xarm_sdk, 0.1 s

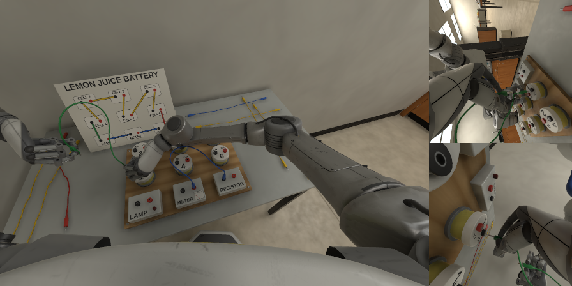R 369 321 115, 2 91 -42, -100 2 0, 0, tips 18 40 123, 19 61 124, 7 49 67, -11 47 60. L 370 429 227, 37 -74 -56, 89 45 -1, 0, tips 18 -42 122, 19 -63 124, 7 -49 68, -11 -46 60. Base. Camera 128 7 617, 59 2 -81, 4 -100 0
right.set_servo_cartesian([369.2, 320.6, 115.1, -179.7, 65.0, -91.0])
right.set_gripper_position(0)
right.move_thumb(17.9, 40.3, 122.7)
right.move_index(19.4, 60.7, 123.6)
right.move_middle(7.3, 49.2, 67.3)
right.move_ring(-11.2, 46.6, 59.8)
left.set_servo_cartesian([370.0, 429.1, 226.8, -179.5, 56.0, 117.2])
left.set_gripper_position(0)
left.move_thumb(18.2, -41.5, 122.0)
left.move_index(18.6, -63.3, 123.6)
left.move_middle(6.8, -48.7, 67.6)
left.move_ring(-11.2, -46.3, 59.9)
base.move(0.0, 0.0, 0.0)

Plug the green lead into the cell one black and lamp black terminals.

right.set_servo_cartesian([369.2, 320.7, 115.1, -179.7, 65.0, -91.0])
right.move_thumb(16.9, 46.3, 119.6)
right.move_index(20.0, 55.4, 120.6)
right.move_middle(7.3, 48.7, 67.7)
right.move_ring(-11.2, 46.6, 60.2)
left.set_servo_cartesian([369.9, 429.3, 226.8, -179.5, 56.0, 117.2])
left.set_gripper_position(1)
left.move_thumb(18.2, -52.6, 117.8)
left.move_index(20.7, -50.9, 117.4)
left.move_middle(6.9, -47.9, 68.2)
left.move_ring(-11.1, -46.2, 60.2)
base.move(-0.1, -0.1, 0.0)
